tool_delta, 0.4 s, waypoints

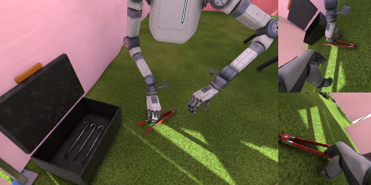R 99 743 604, -8 99 -14, 26 -11 -96, 29, tips 15 25 124, 20 69 125, 4 69 125, -12 82 121, -29 63 108. L 310 603 544, 2 97 -26, 100 1 9, 57, tips 15 -10 124, 21 -83 125, 4 -83 126, -12 -83 122, -28 -85 109. Camera 760, 1 67 74, 100 -1 0

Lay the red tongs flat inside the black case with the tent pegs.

R501502500499500482504t500496501i500499500m500500500r500489500l504514499 L500500500500500500499t500500500i500500500m500500500r500500500l500500500
